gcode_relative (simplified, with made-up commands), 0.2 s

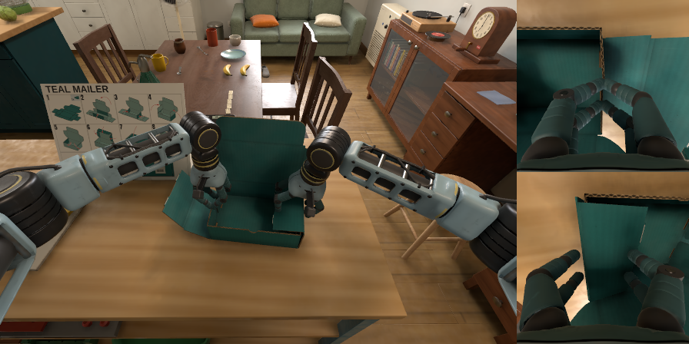R 489 -94 81, 10 18 -98, 9 98 19, 64, tips 19 -38 131, 19 42 130, -19 40 131, -19 -38 131. L 510 120 75, -6 0 -100, 12 99 -1, 0, tips 18 6 130, 19 -3 129, -19 -6 129, -19 3 130. Base. Head 0 47. Camera 128 -1 594, 68 0 -73, 0 -100 0

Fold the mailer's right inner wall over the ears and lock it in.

T1 G91 G1 X1.2 Y-1.6 Z-9.3 A-4.6 B-6.2 C-0.5 S52.6
T1 M100 (thumb) 0.0 5.2 1.0
T1 M100 (index) 0.0 -4.5 -0.1
T1 M100 (middle) 0.0 -5.1 1.0
T1 M100 (ring) 0.0 4.9 0.0
T2 G91 G1 X0.0 Y0.0 Z0.0 A0.0 B0.0 C0.0 S0.1
